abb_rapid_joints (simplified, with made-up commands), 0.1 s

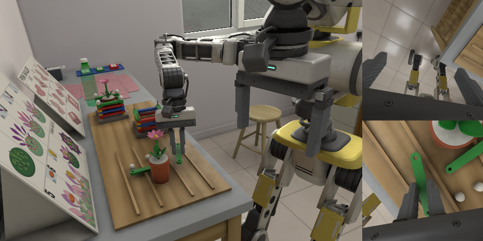R joints 97 63 -101 124 -91 72 7, 386 -203 941, 12 17 -98, 81 -58 0, 14. L joints 130 30 -109 87 -57 95 -128, 447 140 1152, 0 0 -100, 0 -100 0, 110. Torso joints 405. Base. Camera 770 339 1355, -54 -72 -43, -78 62 -7
T_ROB_R: MoveAbsJ [97.4,62.7,-101.5,123.7,-91.3,72.3,6.6], v10, fine, tool0;
T_ROB_R: g_MoveTo 14.3;
T_ROB_L: MoveAbsJ [129.7,30.3,-108.6,86.9,-56.7,95.2,-127.6], v10, fine, tool0;
T_ROB_L: g_MoveTo 110.0;
Set_torso [405.4];
Set_base [0.0,0.0,0.0];

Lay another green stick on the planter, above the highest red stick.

T_ROB_R: MoveAbsJ [100.2,70.9,-99.8,126.6,-91.1,77.2,19.0], v400, fine, tool0;
T_ROB_R: g_MoveTo 10.4;
Set_base [-0.2,0.0,0.0];
